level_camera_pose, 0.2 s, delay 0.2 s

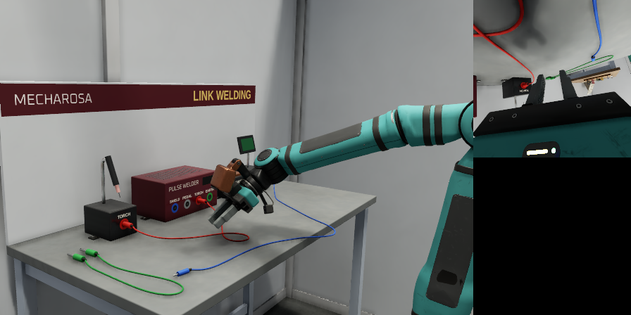R -50 378 1153, -70 64 -32, 42 0 -91, 30. Base. Camera 452, 0 17 99, 100 -2 0
R488595538430564468542500409030 B500500500

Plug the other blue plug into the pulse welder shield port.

R479596511437564455558501419030
